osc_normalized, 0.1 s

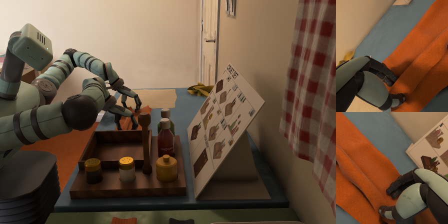R 531 84 13, 1 0 -100, 100 0 1, 26, tips 12 21 104, 18 59 105, 3 60 105. L 526 306 12, 2 0 -100, -100 1 -2, 26, tips 13 -21 104, 18 -60 105, 3 -59 105. Base. Camera 693 -913 482, 0 93 -37, 100 -1 -2

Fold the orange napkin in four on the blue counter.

[-0.003, 0.000, 0.000, 0.000, 0.000, 0.000, -0.26, 0.001, -0.013, -0.001, 0.000, 0.000, 0.000, 0.000, 0.000, 0.000, -0.014, -0.002, 0.000, 0.000, 0.000, 0.000, -0.30, 0.000, 0.014, -0.007, 0.000, -0.015, -0.006, 0.000, -0.007, -0.006, 0.000, 0.000, 0.000]
